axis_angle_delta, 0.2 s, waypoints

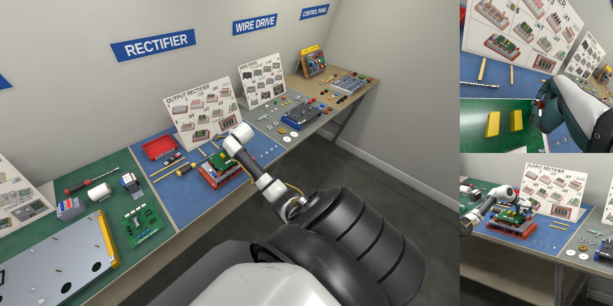R 505 -445 86, 8 -4 -100, 86 -50 9, 7, tips 17 31 106, 18 63 108, 7 44 74, -10 41 66, -21 39 60. Base. Head -39 48. Camera 52 -55 698, 52 -42 -75, -63 -77 0

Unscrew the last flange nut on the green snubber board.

position: -0.1 0.0 -0.3; rotation: -0.02 0.01 -1.00 21.3; gripper: 0.7; thumb: 0.0 0.0 0.0; index: 0.0 0.0 0.0; middle: 0.0 0.0 -0.1; ring: 0.0 0.0 0.0; little: 0.0 0.0 0.0
base: 0.0 0.0 0.0
